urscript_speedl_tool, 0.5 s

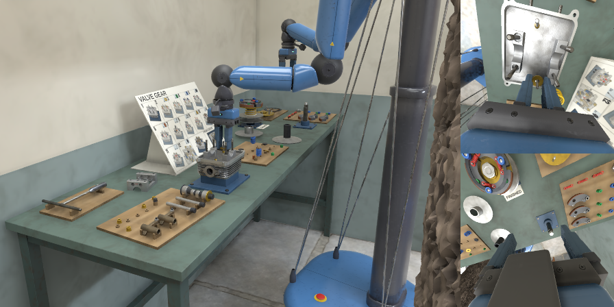R 283 219 2035, 0 100 0, 60 0 80, 94. L -23 369 1285, 0 100 0, -90 0 43, 22. Base. Camera 484, 0 30 95, 100 0 0

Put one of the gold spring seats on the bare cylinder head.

speedl(in_tool([0.000, 0.000, 0.000, 0.00, 0.00, 0.00]), a=5) # right
rq_move(0) # right
speedl(in_tool([0.001, 0.000, 0.029, 0.00, 0.00, 0.00]), a=5) # left
rq_move(254) # left
set_base([0.000, 0.000, 0.000])
